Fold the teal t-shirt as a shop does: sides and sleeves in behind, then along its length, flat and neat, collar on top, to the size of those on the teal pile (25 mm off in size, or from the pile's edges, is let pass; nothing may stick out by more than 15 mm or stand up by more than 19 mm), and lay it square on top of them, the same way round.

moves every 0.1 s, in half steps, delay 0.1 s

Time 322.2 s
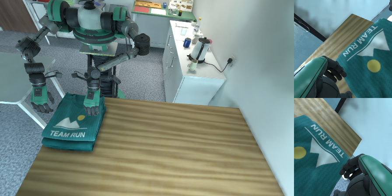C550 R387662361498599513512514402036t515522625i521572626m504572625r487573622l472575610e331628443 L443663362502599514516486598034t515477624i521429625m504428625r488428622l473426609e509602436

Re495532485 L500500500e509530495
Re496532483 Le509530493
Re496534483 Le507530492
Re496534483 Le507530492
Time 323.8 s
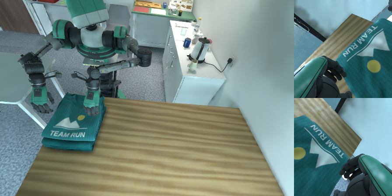C550 R387662360498599513512514402036t515522625i521572626m504572625r487573622l472575610e329646433 L443663361503599514516486598034t515477624i521429625m504428625r488428622l473426609e513618432

hold
hold
B502500500
B507500500
B515500500
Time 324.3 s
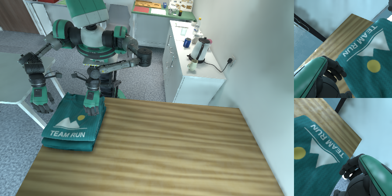C550 R387662360498599513512514402036t515522625i521572626m504572625r487573622l472575610e329646432 L443663361503599514516486598034t515477624i521429625m504428625r488428622l473426609e513618431

B523500500
R500506494 B529500500
B532500500
B534500500
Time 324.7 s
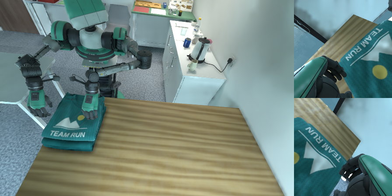C550 R386663350498599513512514402036t515522625i521572626m504572625r487573622l472575610e329646422 L442664351503599514516486598034t515477624i521429625m504428625r488428622l473426609e512618420

B535500500
B533500500
B529500500
B524500500
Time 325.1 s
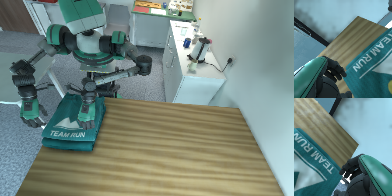C550 R386663336498599514512514402036t515522625i521572626m504572625r487573622l472575610e329646408 L442664337503599514516486598034t515477624i521429625m504428625r488428622l473426609e512618406

B518500501
B511500501
hold
hold
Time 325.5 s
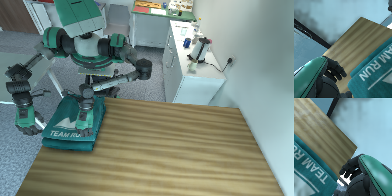C550 R386663329498599514512514402036t515522625i521572626m504572625r487573622l472575610e329646403 L442664331503599514516486598034t515477624i521429625m504428625r488428622l473426609e512618401

hold
hold
hold
hold
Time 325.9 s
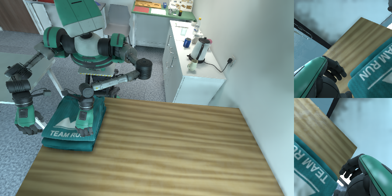C550 R386662330498599513512514402036t515522625i521572626m504572625r487573622l472575610e329646403 L442663331503599514516486598034t515477624i521429625m504428625r488428622l473426609e512618402

hold
hold
R501502498t500501500i500499500m500499500r500499500l500499500 L499502497i500501500m500501500r500501500l500501500
R500506496500502500500t500502500r500498500l500498500 L499506493500498500500t500496500i500503500r499502500l500502500
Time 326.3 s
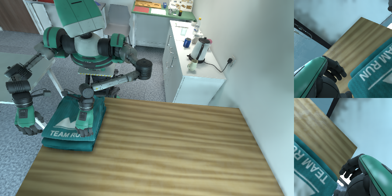C550 R386663330498599514512514402036t515522625i521572626m504572625r487573622l472575610e329646403 L442664331503599514516486598034t515477624i521429625m504428625r488428622l473426609e512618401

R499510491500504500500t500507499i500497500m500498500 L498510488t500499500i500501500m500502500
R499512491500504500500t500502500m500498500r500498500 L498512488500498500500t500493499i500504499r500502500l500502500
R499512491500504500500t500506498i500497499l500498500 L498514488500498500500t500500501i500501500
R499514491500506500500t500499500i500499500m500498500r500498500 L498514488500496500500t500495500i500503500r500502500l500502500
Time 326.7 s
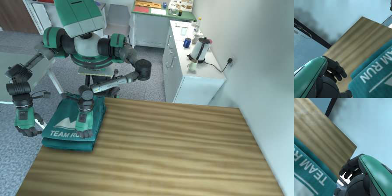C550 R386665328498599514510514401029t515526624i521569625m504570625r487570622l472573610e330646403 L442666329502599514515486598028t515474624i521432625m504430625r487430622l472428609e511619400

R499516491500506500500 L500516489t501488497i500507499m500503499
R499518491500506500500t500499501i500499501m500498500r500498500l500498500 L500518489498496499500t500498499i500501500m500501500
R499518493500506500500t500505499i500498499 L500518489t500504500m500502500l500501500
R499518493500506500500t500501500i500499500 L497518490499496502500t499507502m500501501r500501500l500501500
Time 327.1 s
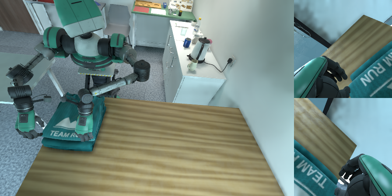C550 R386668326499599514506514401027t515526624i521568626m504568625r487568622l472571610e331648402 L442669326502599514512486598018t516467623i521436625m504432625r487432622l472429609e509621399

R500518496500506500500 L499520493499496502500
R500518496498506499500 L500520496500496500500l500501500
R499520497i500499500m500499500 L499520497
R498520499500502500500 L499520497500498500500
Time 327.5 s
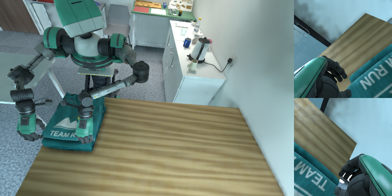C550 R386672325500599514502514401025t515527624i521567626m504567625r487568622l472570610e331649403 L442673325501599514510486599025t515473624i521433625m504433625r487433622l472430609e508623399

R500520500500502500500 L501520498
R501518498500502500500r500499500l500499500 L501518498500498500500
R500518500500502500500 L500516500500498500500
R500518500 L500516500
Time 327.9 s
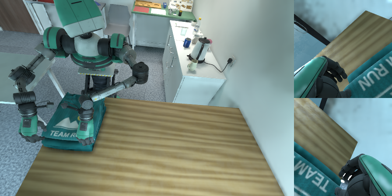C550 R386676325500599514501514401025t515527624i521566625m504566625r487567622l472569610e331651403 L441677324501599514508486599025t515473625i521433625m504433625r487433622l472431609e508624398

R499516502 L500514500
R499512502500502500500 L500512500500498500500
R500506500
R500502500
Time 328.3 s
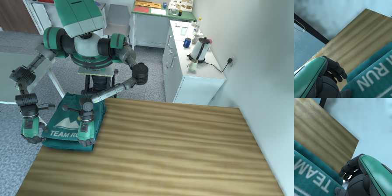C550 R386679325500599514500514401025t515527624i521566625m504566625r487567622l472569610e331652404 L441680324501599514507486599025t515473625i521433625m504433625r487433622l472431609e508626398

hold
hold
R500502500 L500502500
R500508500 L500508500
R500512500 L500514500
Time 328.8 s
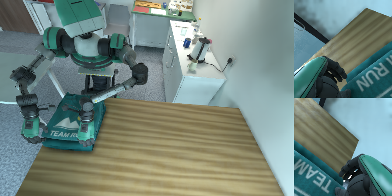C550 R386680325500599514499514401025t515527624i521566625m504566625r487567622l472569610e331652404 L441681324501599514507486599025t515473625i521433625m504433625r487433622l472431609e507626398

R502516501 L499516502
R499516502 L499514502
R499514502t500501500 L500514500
R500510500 L502512501
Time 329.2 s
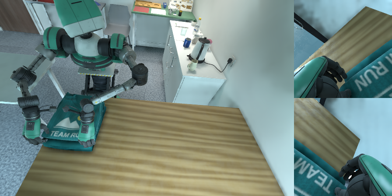C550 R386683325500599514499514401025t515527624i521566625m504566625r487567622l472569610e331654405 L441684324501599514507486599025t515473625i521433625m504433625r487433622l472431609e507627398

hold
R502504501 L502504501
R499502502 L500504500
R499504502
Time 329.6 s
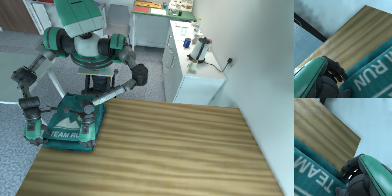C550 R386684325500599514499514401024t515527624i521566625m504566625r487567622l472569610e331654405 L442685324501599514507486599025t515473625i521433625m504433625r487433622l472431609e507628398

hold
R500504500 L499502502
hold
hold
